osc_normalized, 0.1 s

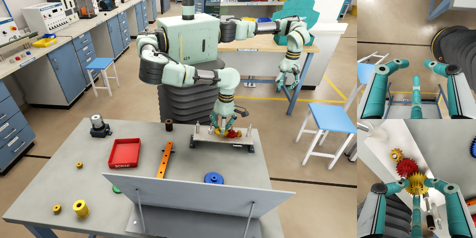R 454 -19 97, 0 0 -100, -1 -100 0, 38, tips 0 -26 146, 23 14 147, -23 14 147. L 354 390 164, 0 0 -100, 7 -100 0, 38, tips 0 27 147, 23 -14 147, -23 -13 147. Base. Camera 1039 -430 687, -75 27 -61, 36 93 -3

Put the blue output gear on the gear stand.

[0.001, 0.000, 0.012, 0.000, 0.000, 0.000, 0.46, 0.000, 0.000, 0.000, 0.000, 0.000, 0.000, 0.000, 0.000, 0.000, 0.000, 0.000, 0.000, 0.000, 0.000, 0.000, 0.47, 0.000, 0.000, 0.000, 0.000, 0.000, 0.000, 0.000, 0.000, 0.000, 0.000, 0.000, 0.000]
